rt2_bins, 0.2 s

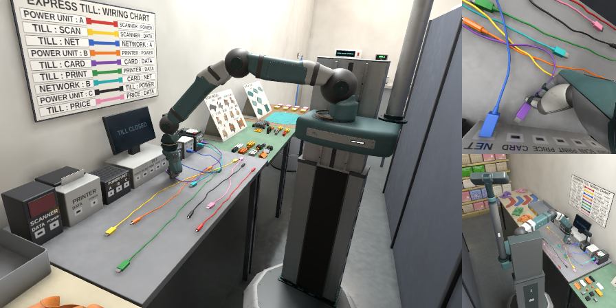R 249 -587 809, -17 -58 -80, 22 77 -60, 0, tips 34 44 121, 20 45 120, 5 37 70. Base. Camera 1053 212 1343, -79 -49 -36, -54 84 5

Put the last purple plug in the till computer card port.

0 129 131 129 128 128 138 255 128 128 128 128 128 128 128 128 128 128 128 128
